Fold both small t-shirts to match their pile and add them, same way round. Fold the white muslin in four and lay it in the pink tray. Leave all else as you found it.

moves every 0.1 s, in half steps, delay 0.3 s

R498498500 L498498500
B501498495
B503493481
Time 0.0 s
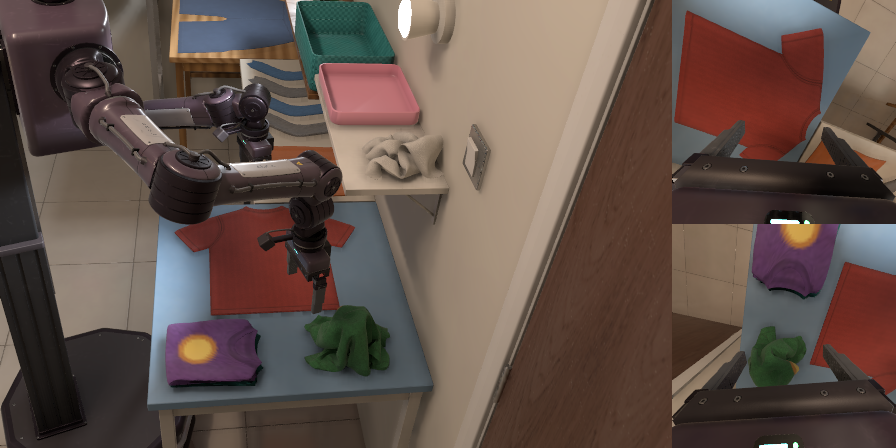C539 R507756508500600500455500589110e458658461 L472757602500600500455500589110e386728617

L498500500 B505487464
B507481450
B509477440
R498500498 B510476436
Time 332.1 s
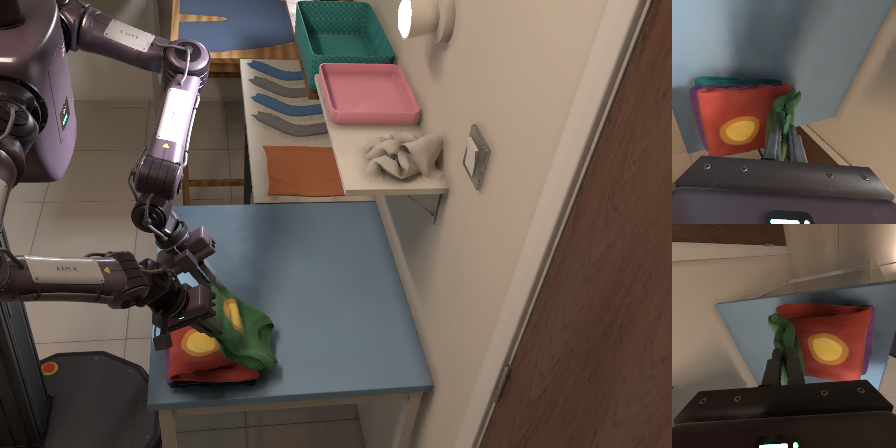C539 R465764482553580526417555500007e396663410 L461764511559580490580445525007e435677586

R470524497501502494500 L468524499e484546501
R470524497 L470524499501498496500e482546499
R470524497499500496500 L470524497499498494500e483536493
R470524497501500494500 L470524495e483534495
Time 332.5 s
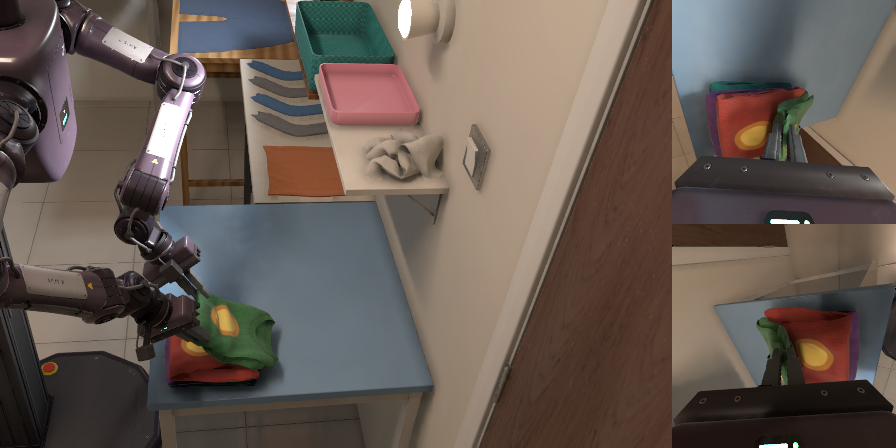C539 R459770482557578527419558502007e396664411 L454770510562578491578442524007e433686585

R470524497501502494500 L472524498501498496500e482534497
R472524498 L472524499501498496500e483530493
R474522498501500496500 L472522498501500496500e485526494
R478518498501500496500 L478518498501500496500e486522498
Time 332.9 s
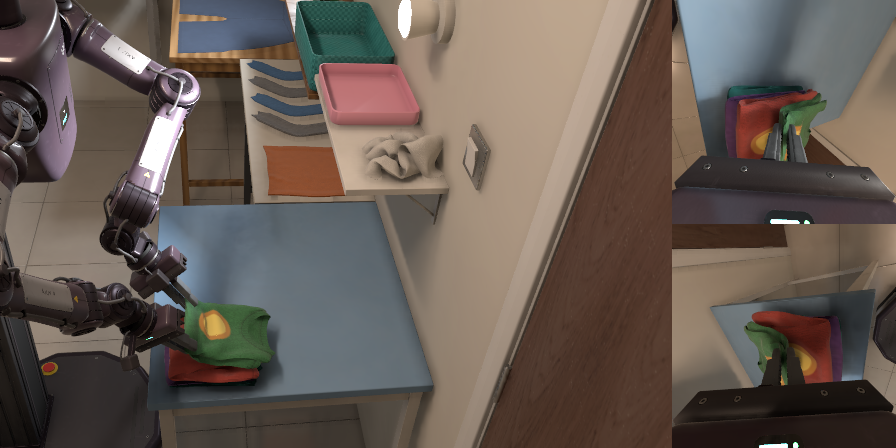C539 R453775481559576526421561503007e398667411 L449776509564576492575439526007e428694584

R484512499 L486512502e490514498
L491504503e496506499
L496500501
hold
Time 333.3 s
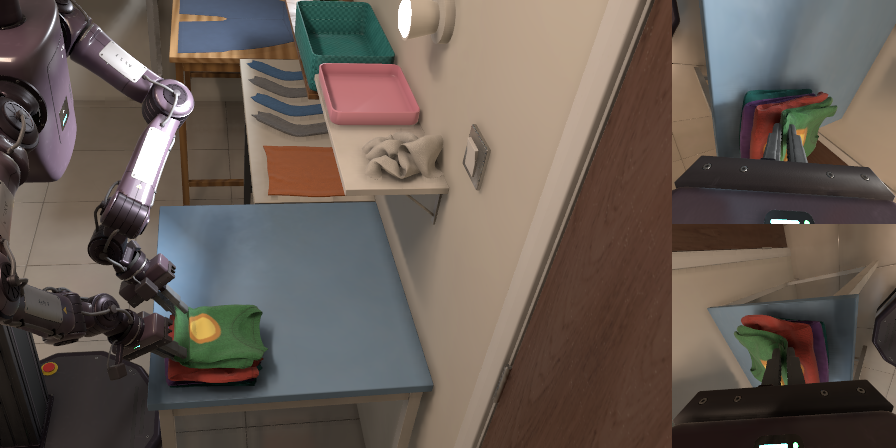C539 R448780480561575527422562503007e399670412 L444780509566575492574438526007e426699584

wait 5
R498498502500500498509 L498498502500500498509
hold
R498496502500500500513 L498496502500500500512
R498494502 L498494502
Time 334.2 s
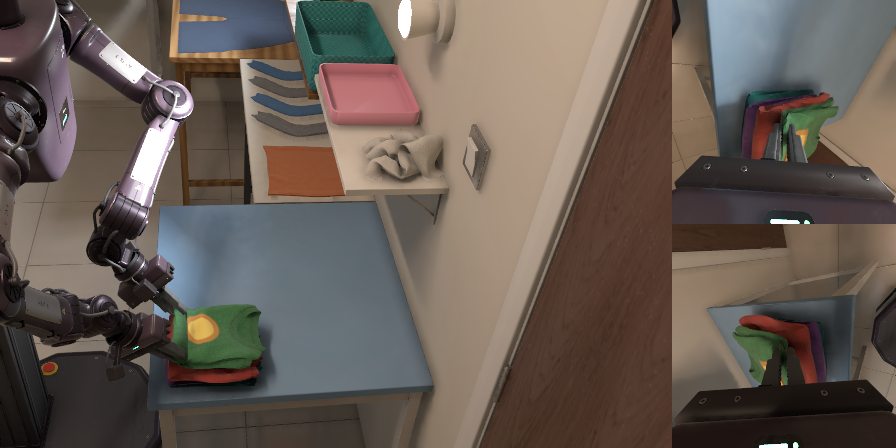C539 R448780480561575527422563503007e399671412 L444780509566575492574437525007e426699584

R498494502500500500515
R496496501500500502500 L496496501500500502500
R496496501500500502509 L496496501500500502504
R496496501 L494496501
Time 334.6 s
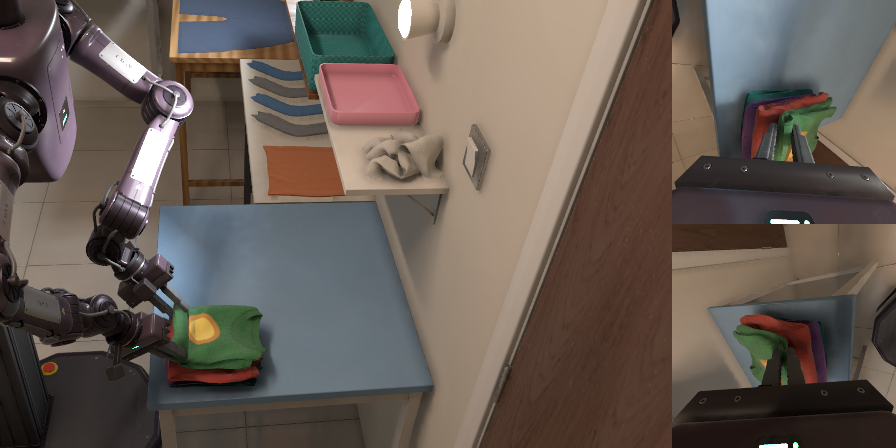C539 R448779480561575527422562503015e399670412 L444779509566575492574437525020e425699584

R492496501500500502500 L492496501500500502500
R480498499499498506500 L482498497499502506500
R468498497498498510500 L470498495498502510500
R459492493497496516500 L460492500497504516500
